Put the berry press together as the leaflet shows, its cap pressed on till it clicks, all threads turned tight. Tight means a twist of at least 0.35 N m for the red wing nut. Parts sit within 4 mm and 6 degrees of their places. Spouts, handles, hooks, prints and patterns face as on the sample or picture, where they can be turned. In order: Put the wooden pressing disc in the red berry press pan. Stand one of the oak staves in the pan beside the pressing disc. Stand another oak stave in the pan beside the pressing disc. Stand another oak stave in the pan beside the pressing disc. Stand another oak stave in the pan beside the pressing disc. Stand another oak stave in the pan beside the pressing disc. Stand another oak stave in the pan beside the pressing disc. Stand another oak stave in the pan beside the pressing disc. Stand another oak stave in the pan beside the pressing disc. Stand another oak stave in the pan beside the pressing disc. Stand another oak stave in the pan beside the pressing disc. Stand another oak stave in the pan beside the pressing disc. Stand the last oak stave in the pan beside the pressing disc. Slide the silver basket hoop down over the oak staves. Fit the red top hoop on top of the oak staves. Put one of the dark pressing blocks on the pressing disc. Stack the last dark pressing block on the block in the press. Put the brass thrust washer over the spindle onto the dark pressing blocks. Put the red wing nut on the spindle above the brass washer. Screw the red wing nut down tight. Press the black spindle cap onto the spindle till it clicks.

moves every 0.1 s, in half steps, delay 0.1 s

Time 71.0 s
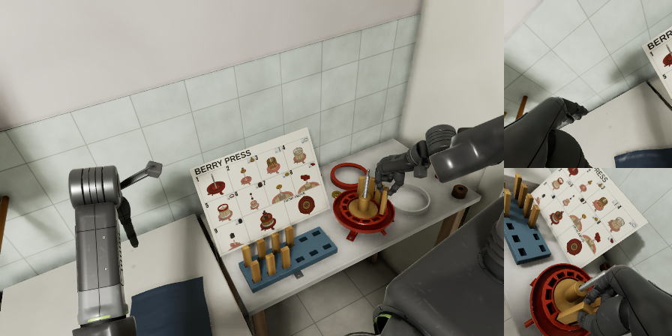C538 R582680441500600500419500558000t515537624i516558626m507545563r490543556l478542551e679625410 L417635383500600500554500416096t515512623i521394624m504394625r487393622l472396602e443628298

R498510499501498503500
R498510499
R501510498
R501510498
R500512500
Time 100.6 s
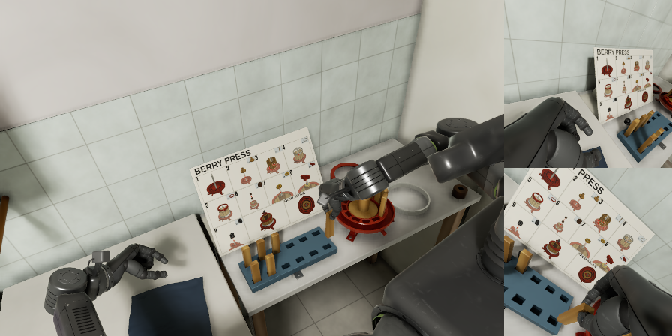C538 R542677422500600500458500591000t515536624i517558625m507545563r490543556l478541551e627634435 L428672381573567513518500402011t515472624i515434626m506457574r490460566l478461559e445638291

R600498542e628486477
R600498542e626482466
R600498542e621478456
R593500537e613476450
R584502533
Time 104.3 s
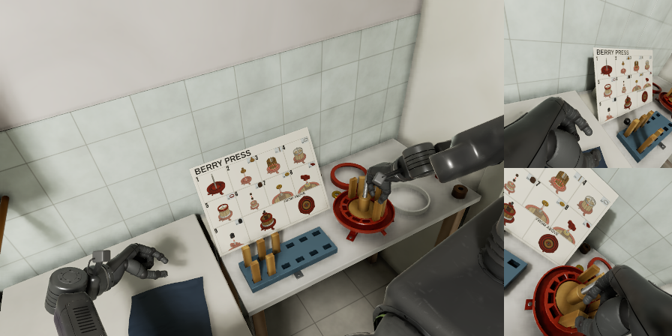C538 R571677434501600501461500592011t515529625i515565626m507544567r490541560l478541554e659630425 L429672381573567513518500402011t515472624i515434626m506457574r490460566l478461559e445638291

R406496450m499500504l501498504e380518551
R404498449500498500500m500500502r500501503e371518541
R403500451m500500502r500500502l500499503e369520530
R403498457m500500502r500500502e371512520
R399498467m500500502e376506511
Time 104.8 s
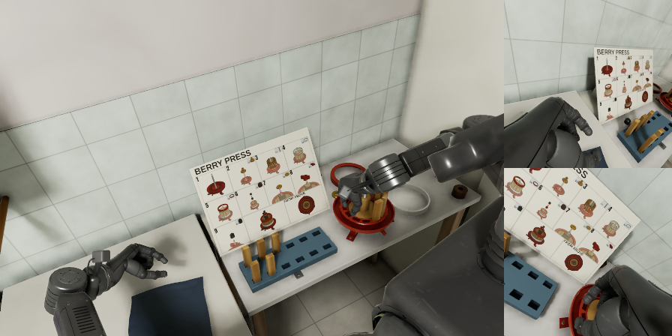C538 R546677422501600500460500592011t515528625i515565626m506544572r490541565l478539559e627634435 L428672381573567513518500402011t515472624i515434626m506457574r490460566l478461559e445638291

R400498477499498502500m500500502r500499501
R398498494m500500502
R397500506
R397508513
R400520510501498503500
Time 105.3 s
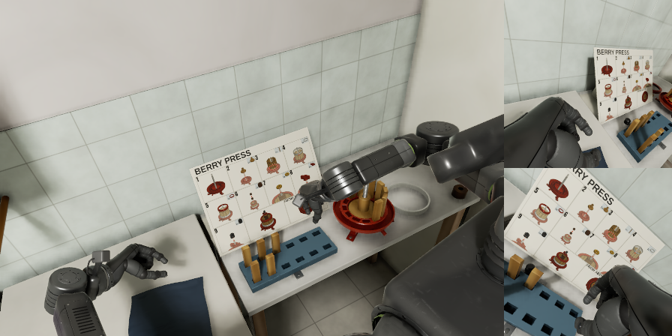C538 R520678420501600500459501591011t515528625i515565626m506544574r490540566l478539559e601635433 L428672381573567513518500402011t515472624i515434626m506457574r490460566l478461559e445638291

R406538501e420512474
R415552492
R431558489500498500500
R452558491t500504500i500495500
R476548495t499507500i500493500
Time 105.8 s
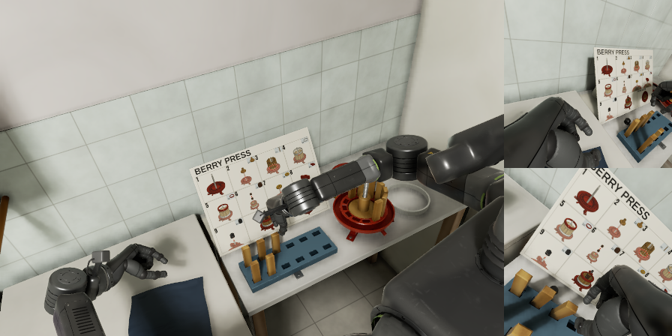C538 R499690419501600500458501591010t515529625i515564626m506544574r490540566l478539559e584640426 L428672381573567513518500402011t515472624i515434626m506457574r490460566l478461559e445638291

R493534497501500503500t500506500i501493500
R502516501t500506499i501493499
R504506500i501494500
Rt501506498i501493498m500500499
Rt501511496i502488495m500500497r500500497l501501498
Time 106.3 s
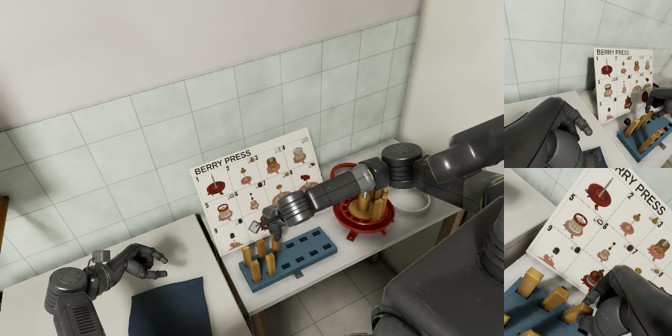C538 R498695419500600500458500591001t515534625i516557627m506544574r490540566l478539559e583643425 L428672381573567513518500402011t515472624i515434626m506457574r490460566l478461559e445638291

Rt501516495i502484493
Ri502485494m500500497r500500497l501501497
Rm500500497r500500497
Rm500500497r500500497l500500498
Rm500500497r500500497l500500498
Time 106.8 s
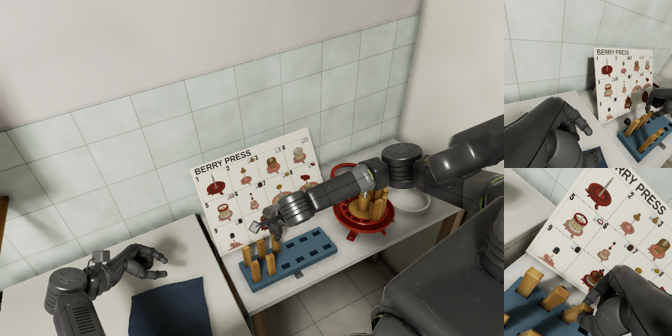C538 R498695419501600500458500591000t515536624i516557626m506544569r490540561l479540556e583643425 L428672381573567513518500402011t515472624i515434626m506457574r490460566l478461559e445638291

hold
Rm500500497r500500497l500501498
R503492499
R503482499
R503468499t502514495m500500497r500501499l500501498
R502458501
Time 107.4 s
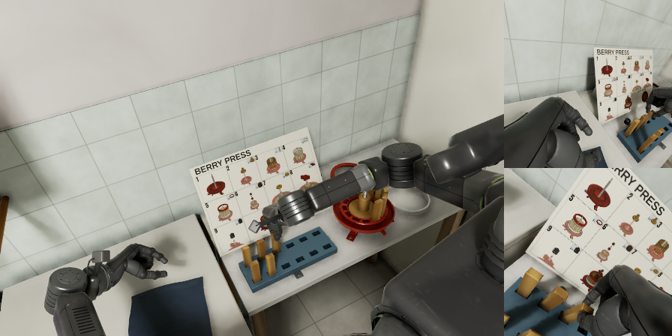C538 R498693419500600500458500591000t515535624i516557626m506544566r491540558l479541553e583642425 L428672381573567513518500402011t515472624i515434626m506457574r490460566l478461559e445638291

R514452507500496500500e510472512
R533448519500492500500m500501499r499501499e536468524
R558450534499486502500e566470533
R578458548499480502500e593476537
R590468557500478500500r500502499e613480536
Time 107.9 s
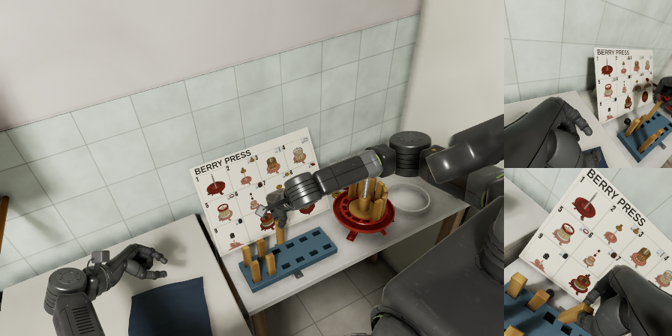C538 R506682424500600500452500588001t515535624i516557626m507545563r490541557l478542551e596635432 L428672381573567513518500402011t515472624i515434626m506457574r490460566l478461559e445638291

R593478558500476500500e616484526
R593484558498476499500e620484517
R595490559498476499500
R596494562500478500500
R595498559500478500500
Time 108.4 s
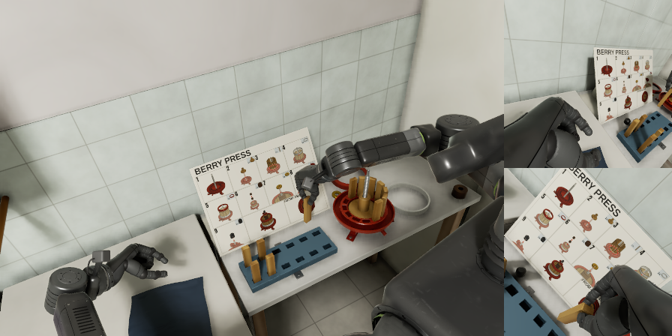C538 R529677439500600500435500576001t515535624i516557626m507545563r490543556l478542551e627632435 L428672381573567513518500402011t515472624i515434626m506457574r490460566l478461559e445638291

R595498561500478500500
R596498562500476500500
R592498558500478500500e594482471
R585500553499480502500
R564504539499486502500
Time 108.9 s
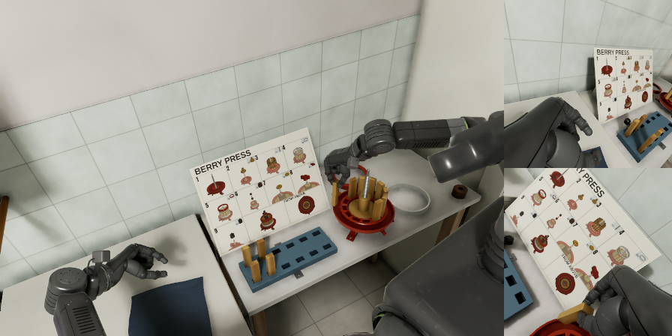C538 R552677454500600500421500562001t515535624i516557626m507545563r490543556l478542551e652629429 L428672381573567513518500402011t515472624i515434626m506457574r490460566l478461559e445638291

R537518522500492500500
R512518507
hold
hold
hold
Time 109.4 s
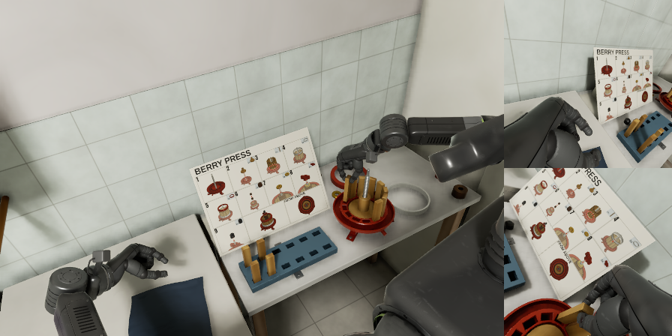C538 R558680458500600500418500557001t515535624i516557626m507545563r490543556l478542551e656629427 L428672381573567513518500402011t515472624i515434626m506457574r490460566l478461559e445638291

hold
hold
R501500498501502498500
R501504498501504498500
R499508497501504498500
R501510496501504498500
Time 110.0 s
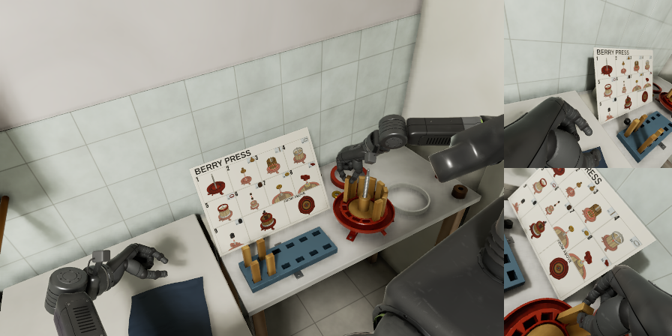C538 R558681458501600500419501559001t515535624i516557626m507545563r490543556l478542551e655630427 L428672381573567513518500402011t515472624i515434626m506457574r490460566l478461559e445638291

R501510496
R503510499
R503510499
R503510499
R503510499
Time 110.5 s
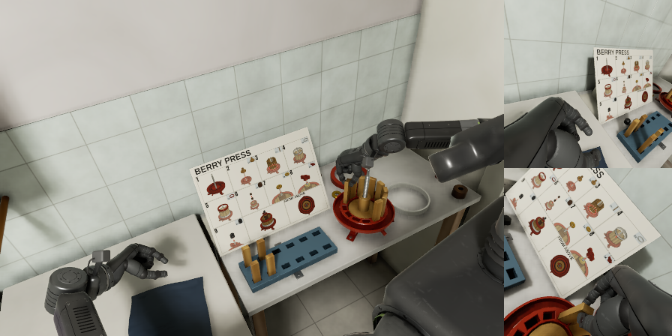C538 R558684458501600500420501560001t515535624i516557626m507545563r490543556l478542551e654631427 L428672381573567513518500402011t515472624i515434626m506457574r490460566l478461559e445638291

R503510499
R501510498
R501506498
hold
hold
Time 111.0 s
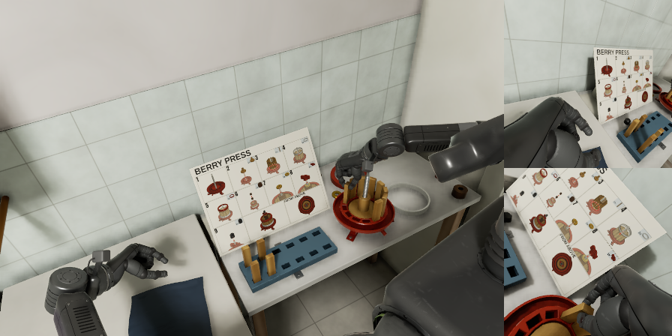C538 R558687458501600500420501560001t515535624i516557626m507545563r490543556l478542551e654632427 L428672381573567513518500402011t515472624i515434626m506457574r490460566l478461559e445638291

R503500499t502508498i502490497
Rt500501500i500498500
R503502499t500499500i500501500
R503500499t500499500i500501500
R502488501t500498499i500502499
R501472498t500498500i499503500
R491454490500502500500t500494500i499508499m500499503r500499502l500499502
R477446476500506500500t500495500i499506500r500499504l501498503
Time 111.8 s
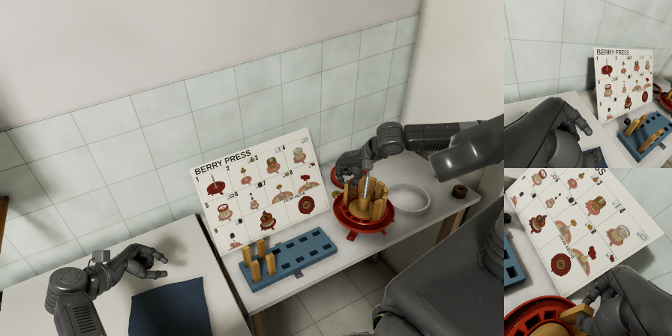C538 R558684458501600500420501560006t515532624i515560626m507545563r490543556l478542551e654631428 L428672381573567513518500402011t515472624i515434626m506457574r490460566l478461559e445638291

R451458454500510500500t501497500m500499507r500497505l501497504e458488521
R430480435500514500500m500500505r500499506l500499505
R419494425500516500500m500500503r500500504
R417498424502518501500m500500502r500501503l500500503
R419498425502518501500m500500502r500500502
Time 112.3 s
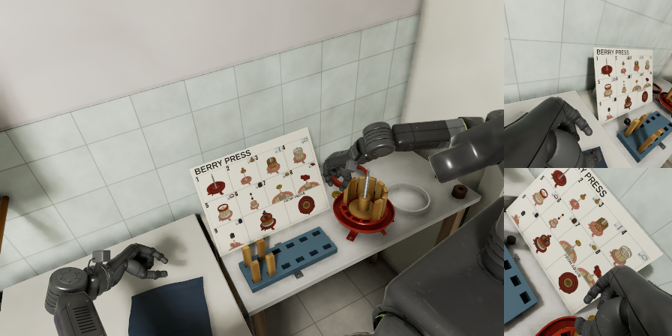C538 R543677444501600500427501568012t515528624i515566626m507544570r490541563l478539558e637631434 L428672381573567513518500402011t515472624i515434626m506457574r490460566l478461559e445638291

R420500423499518502500l501500501e390510514
R421500426499518502500m499500502r500499501l501500501e386508507
R419500425500518500500m499500502r500499501e380508500
R419502425500516500500m500500502l500500501e378510490
R421506426500518500500m500500502e379512480
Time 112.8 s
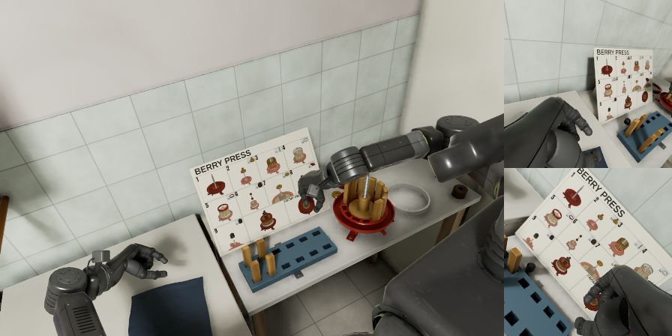C538 R522678425501600500439501579012t515528624i515566626m506544573r490540566l479539559e608634435 L428672381573567513518500402011t515472624i515434626m506457574r490460566l478461559e445638291

R421510426499518502500e381512470
R423518426499518502500
R425530431502518501500
R430542435502516501500
R444552445499514502500
